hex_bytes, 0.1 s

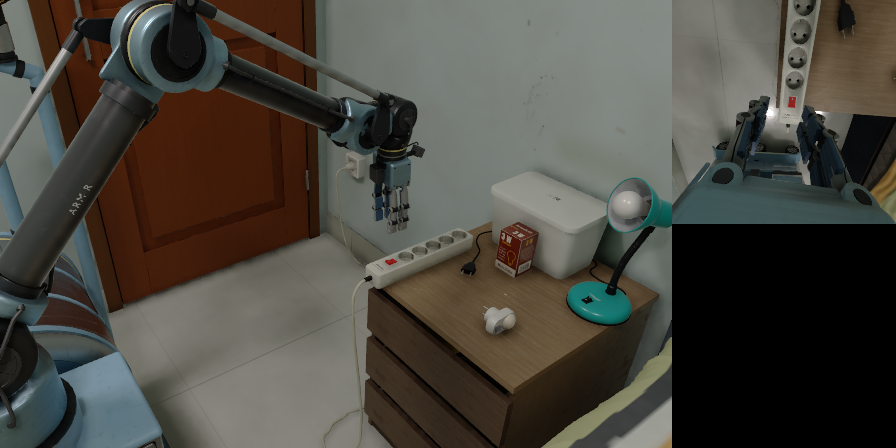R 124 688 1160, 3 100 2, 44 1 -90, 49. Camera 843, 0 52 85, 100 0 0

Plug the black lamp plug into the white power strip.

8F688C83F801808748A14
